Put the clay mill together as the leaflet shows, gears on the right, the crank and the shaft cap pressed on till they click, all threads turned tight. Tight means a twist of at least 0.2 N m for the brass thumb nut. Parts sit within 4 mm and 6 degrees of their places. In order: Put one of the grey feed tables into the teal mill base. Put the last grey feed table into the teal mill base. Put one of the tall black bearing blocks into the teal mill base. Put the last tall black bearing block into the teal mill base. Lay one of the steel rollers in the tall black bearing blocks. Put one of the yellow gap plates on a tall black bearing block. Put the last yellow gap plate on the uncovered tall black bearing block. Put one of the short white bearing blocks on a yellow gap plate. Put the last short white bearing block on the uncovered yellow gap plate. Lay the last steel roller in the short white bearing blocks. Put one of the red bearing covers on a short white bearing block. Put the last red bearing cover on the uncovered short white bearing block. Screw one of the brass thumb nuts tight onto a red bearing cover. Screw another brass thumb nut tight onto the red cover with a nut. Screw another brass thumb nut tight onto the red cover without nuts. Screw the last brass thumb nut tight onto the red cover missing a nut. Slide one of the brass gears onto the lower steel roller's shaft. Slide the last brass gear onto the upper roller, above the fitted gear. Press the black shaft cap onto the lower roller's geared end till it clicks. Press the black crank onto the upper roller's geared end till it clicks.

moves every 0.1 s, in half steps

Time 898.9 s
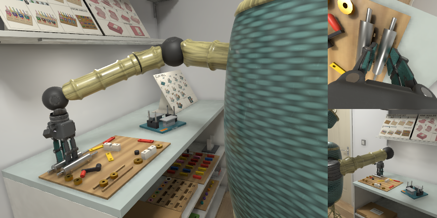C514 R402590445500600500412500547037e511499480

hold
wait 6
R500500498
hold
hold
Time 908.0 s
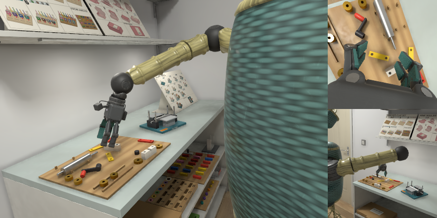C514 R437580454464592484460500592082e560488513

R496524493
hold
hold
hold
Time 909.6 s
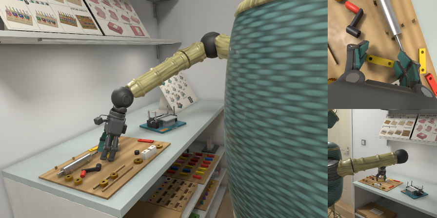C514 R436592454463591484460500592075e557494513

R500500500500500500490
R500500500500500500490
R500500500500500500490
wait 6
R500500500
hold
hold
R500480500
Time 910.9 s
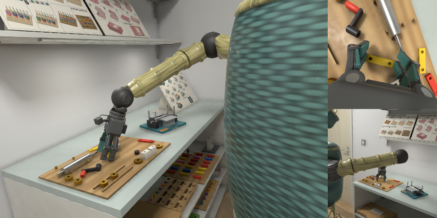C514 R436592454463591484460500592075e557494513

R503460505
R512444526500496500500e535480510
R523444549500492500500e553490519
R536454574500490500500e574502528
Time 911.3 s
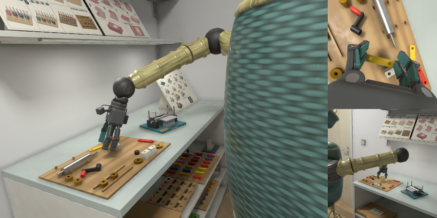C514 R439582460463591483458500591075e564490515

R543468586500490500500e581510529
R546476593500488500500e582514528
R546474593500488500500e577512522
R546474593500488500500e574510517
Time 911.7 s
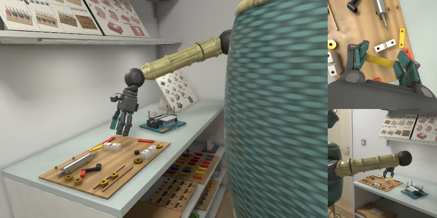C514 R449575479464591480450500587075e581493521

R546476593500488500500e569510514
R547474595500488500500e565516513
R547474595500488500500e561514510
R545476595500488498500e556510507
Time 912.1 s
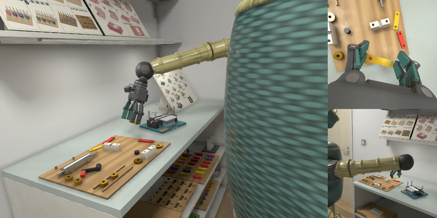C514 R460570499466591476443500582075e596496523

R546476593500488498500e548510505
R544476593500488500500e544510504
R544476591502488500500e540510503
R543476588502490499500e533506501
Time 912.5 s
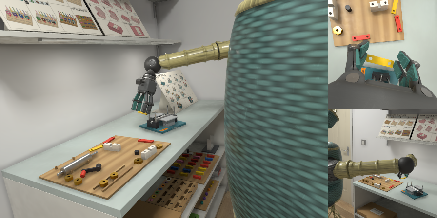C514 R470565520468591473435500576075e606498524

R540482581500490498500e522504501
R526500555500492500500e514508501
R513514532e508512502
R504514511
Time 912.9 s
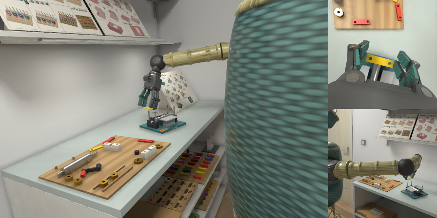C514 R476564532470591471431500572075e610500525

R501504502
hold
hold
hold
hold
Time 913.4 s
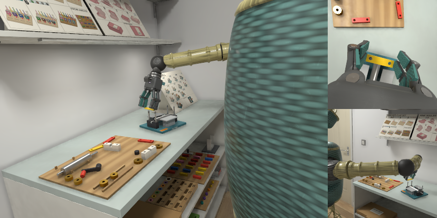C514 R477565533470591472431500573075e610500525

R501502502
R507504506
R508508508
R506508508
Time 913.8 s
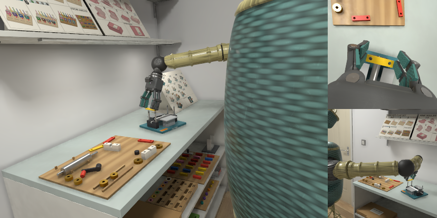C514 R478566534470591472431500573075e611501525

R503510503
R500512500
R500514498
R500512498
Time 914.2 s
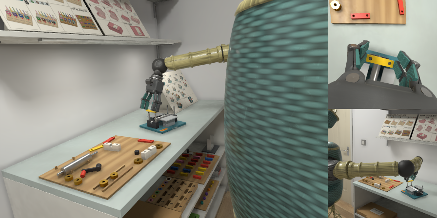C514 R478569535470591472431500573075e611502525

R500508500
hold
hold
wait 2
R500514498
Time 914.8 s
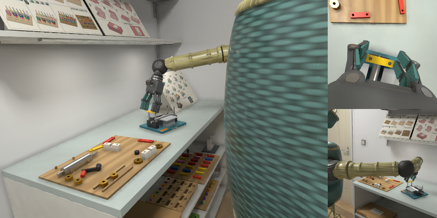C514 R478570535470591472431500573075e611502525

R500532498
R499546498e495526503
R498546500
R500540498
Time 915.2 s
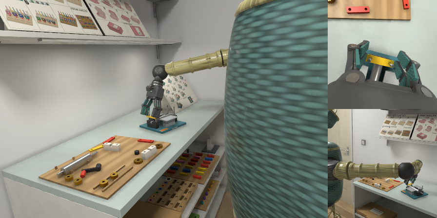C514 R478578535470591472431500573075e611506525

R500526498
R500512498
hold
hold
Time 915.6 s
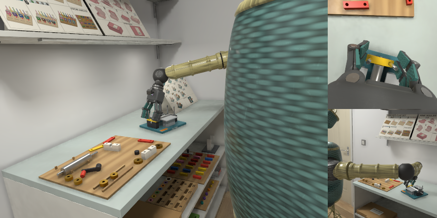C514 R478582535470591472431500573075e610507525

R500500500500498500511
hold
R498500500500500500500
hold
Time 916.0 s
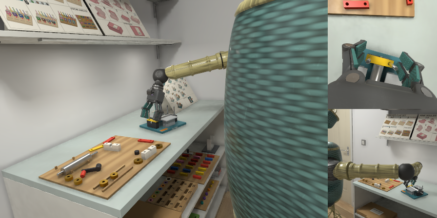C514 R478582535470591472431500572086e610507526

R499496498
R497482495500502500500
R492470490500508500500
R476474478500518502500
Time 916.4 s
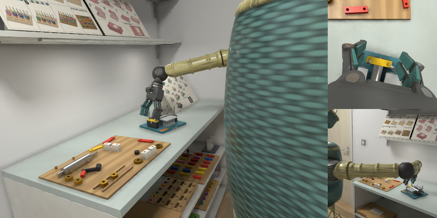C514 R477578533469591473434500575086e610505525

R461486464498528501500e488490499
R448496451497540503500e478486499
R438500442497548505503e472480497
R431500434499554506500e456462494
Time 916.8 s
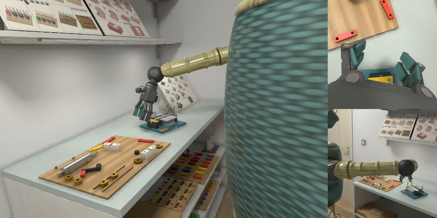C514 R465577523459590482460500592089e606502525

R426498429499556506500e440420484
R428500432499554506500e417386470
R433498437499552506500e400366454
R440498443501550506500e391366439
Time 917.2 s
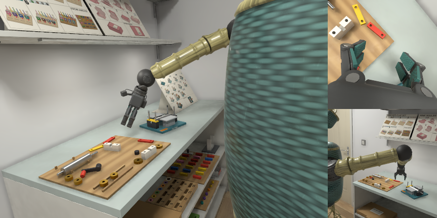C514 R450577509452588499499500600089e589481519

R444498448501546504500
R446500448501544504500
R443500447503546505500e403458448
R438500442503548505500e406484455
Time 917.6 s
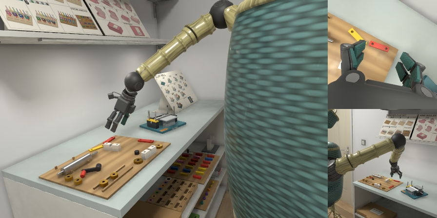C514 R437577498451586517533500594089e567463507

R436502440503548505503e400492452
R434500439503550505500e394492444
R436500440503550505500e397498441
R446502448503542505500e410504444
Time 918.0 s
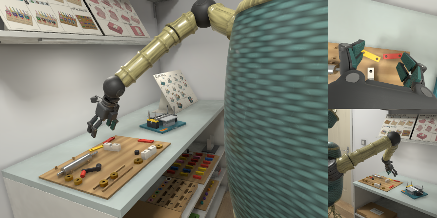C514 R424577485458584535564500577092e546462495

R460510462503532503500e429510454
R476522478502520500500e451516472
R488528489502510500500e470520489
R497520497e486514497
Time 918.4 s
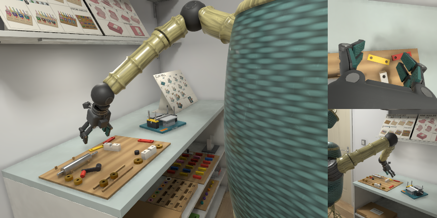C514 R419582481463583541574499568092e534465489

R500506500e498502500
hold
hold
R498518501
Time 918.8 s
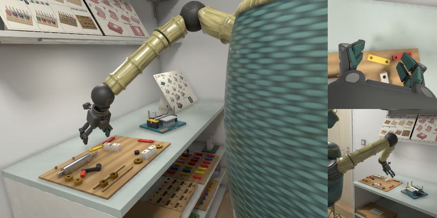C514 R419582481462583541573500568092e534466489

R495534505498502500500
R497538505
R499532504
R500520500
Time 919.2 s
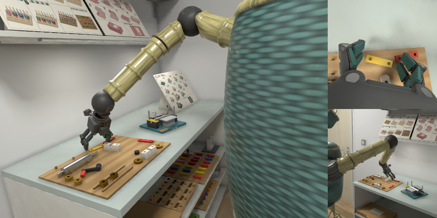C514 R418590482463583541574500567092e531470489

R500510498
hold
hold
R499500498500500500460
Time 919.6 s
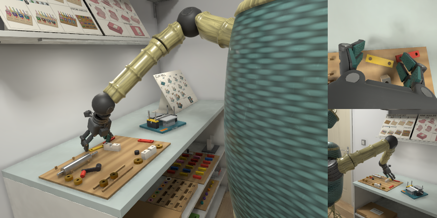C514 R418591482463583541574500567092e531471489

R499500498500500500460
R500500498500500500460
R500500500500500500460
R500500500500500500490
R500500500500500500490
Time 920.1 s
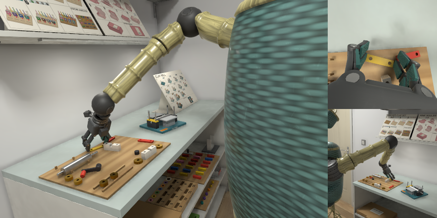C514 R418591482463583541574500567075e530471489

R500500500500500500490
hold
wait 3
R503480503e511492505
R512462511502504500500e521480507
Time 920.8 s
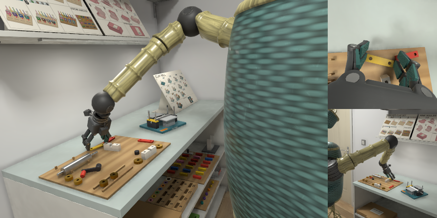C514 R419588482463583541574500567075e531470489

R532458528500516500500
R551464547500526500500
R563466562500532500500e545468517
R574466569500536500500e551470520
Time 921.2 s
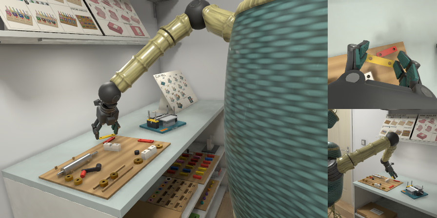C514 R430581493471583548586501551075e539464492

R577466574500538498500e551472518
R580468572500538498500e550474516
R579468574502540499500e550474516
R577468574502540499500e548478515
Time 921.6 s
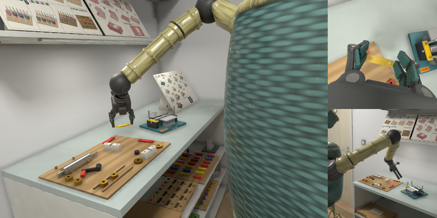C514 R447574508485583554597501525075e551458496

R579470574500540498500e548480515
R579476574500540498500e548484515
R578476572500540498500e546488515
R578476572500540498500e546488513
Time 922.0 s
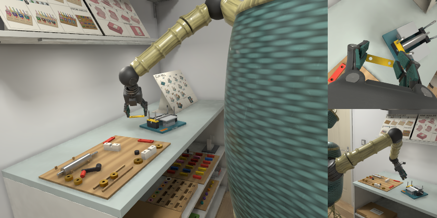C514 R464568524502583556600500496075e561455499

R580478572500538498500e546490513
R580480572502538500500e544494514
R576482571502540500500e542498514
R576484571500540498500e538500513
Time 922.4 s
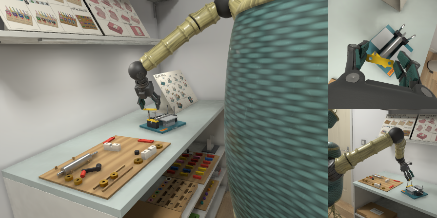C514 R481564539517583553595500468075e572453503

R578486572500538498500e538502513
R578486572500538498500e540504515
R576488569500538498500e536508515
R576490569500538498500e534510514
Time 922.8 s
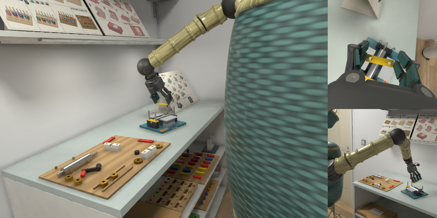C514 R498562554532583546582499443075e580454506

R569492564500534500500e530508511
R559494555502530500500e524508510
R539508536502520499500e510514511
R522520520500512498500
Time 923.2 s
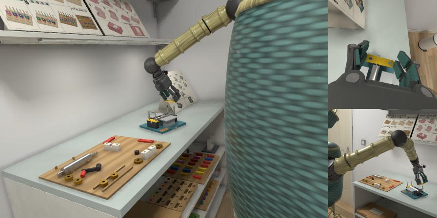C514 R509563564541583539570500428075e586457508

R509518506
hold
hold
hold
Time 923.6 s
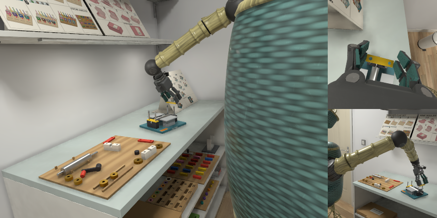C514 R510564565541582539569499428075e585458509

hold
R498500500
R495500497
R492504492
R488506489
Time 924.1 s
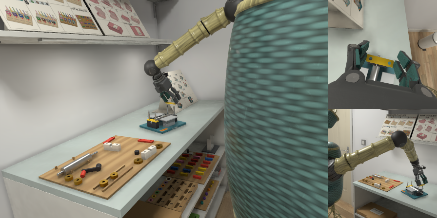C514 R509565564541582538569499427075e584458509

R488508489502500500500
R491508494
R497512497
R499514498
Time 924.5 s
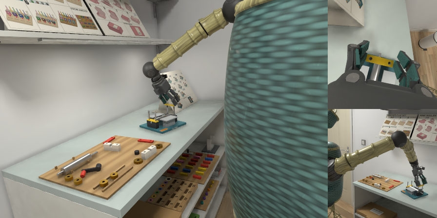C514 R507567563541582539569500427075e582458509

R500516498
R499512498
hold
R498500500
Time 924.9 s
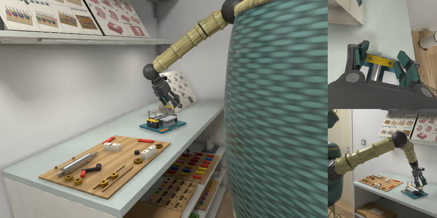C514 R507569563541582539569500427075e581459509

R499500498500498500500e505506503
hold
hold
R498514500
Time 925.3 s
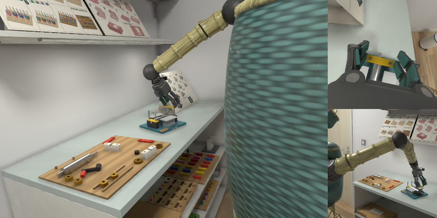C514 R508569563541582540569500428075e582460509

R499530498
R499544498
R499548498e488526509
R499540498e493526511
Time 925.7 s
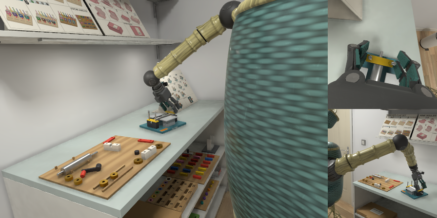C514 R508579563542582540569500428075e579464511

R499528498
R499512498
R499504498
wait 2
R499504498500500500511
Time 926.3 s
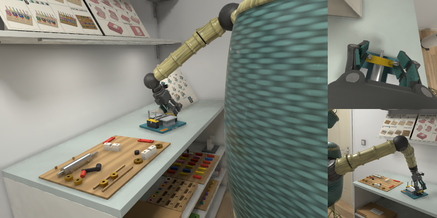C514 R508581563542582539569500428075e579466511

hold
hold
hold
R502488499
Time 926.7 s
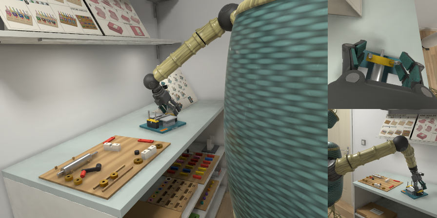C514 R507581563542582539569500428086e578466511

R502468499
R494454490500494502500
R481450475497484503500e520472492
R467456457493474504500e524474493
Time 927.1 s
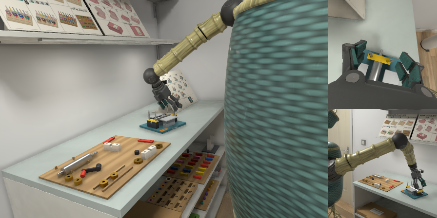C514 R506573560538583541573500432086e581461510

R454462444490464506500e523472491
R446468432488456507496e521474491
R438472422486450507500e520480492
R435478417484448507496e515486495
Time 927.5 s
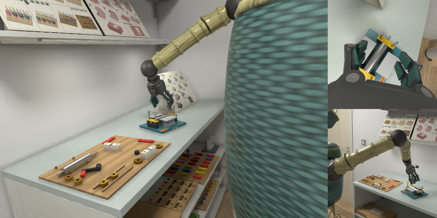C514 R494566546521588543591500458082e586456508

R434486415484446507500e508496500
R432494414483446504494e501504502
R432500412481444502500e493512504
R432508412482444500494e484518507
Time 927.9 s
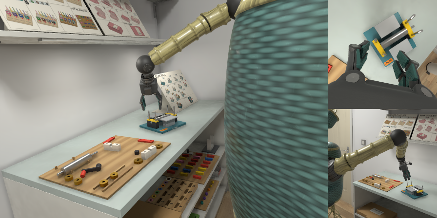C514 R480564528502593536600499497072e585456508

R434514413482446500500e475524509
R433520410482446498494e467530509
R432522412482444496500e459534507
R432524412483444494493e452538505
